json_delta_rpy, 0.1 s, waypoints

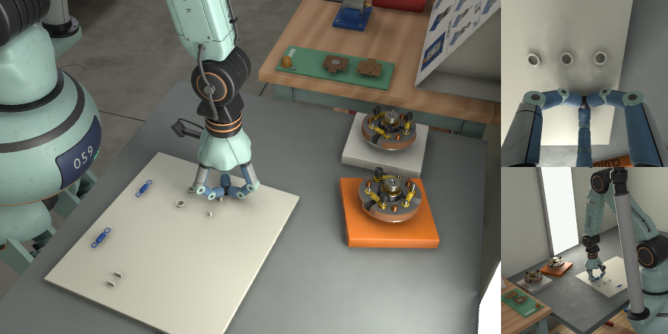R 364 -15 11, 0 0 -100, 61 79 0, 9, tips 0 -13 131, 11 6 131, -11 6 131. Base. Camera 638 -677 717, -24 70 -67, 95 32 0

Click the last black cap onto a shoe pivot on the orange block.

{"arm": {"position": {"x": 9.5, "y": 3.2, "z": 40.0}, "rotation": {"roll": 0.1, "pitch": 0.0, "yaw": 0.5}, "grip": 0.00, "thumb": {"thumb_x": 0.0, "thumb_y": 2.7, "thumb_z": -2.1}, "index": {"index_x": -5.6, "index_y": -3.5, "index_z": -4.1}, "middle": {"middle_x": 6.1, "middle_y": -3.4, "middle_z": -4.4}}, "base": {"forward": 0.6, "left": -0.8, "turn_left": 0.0}}
